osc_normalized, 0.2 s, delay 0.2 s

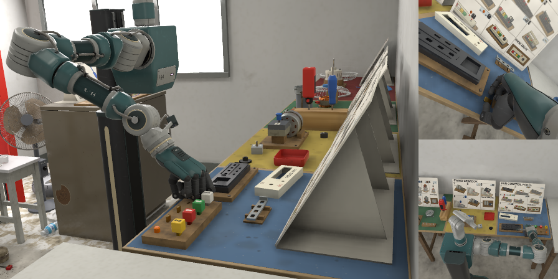R 414 -485 -1, 0 1 -100, 100 -6 0, 11, tips 18 29 106, 18 65 108, 6 44 74, -10 40 66, -21 39 60. Camera 824 -1332 383, -38 89 -24, 92 38 -6

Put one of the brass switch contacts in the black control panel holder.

[0.000, 0.002, -0.003, 0.000, 0.000, 0.000, 0.78, 0.000, 0.000, 0.000, 0.000, 0.000, 0.000, 0.000, 0.000, 0.000, 0.000, 0.000, 0.000, 0.000, 0.000, 0.000]
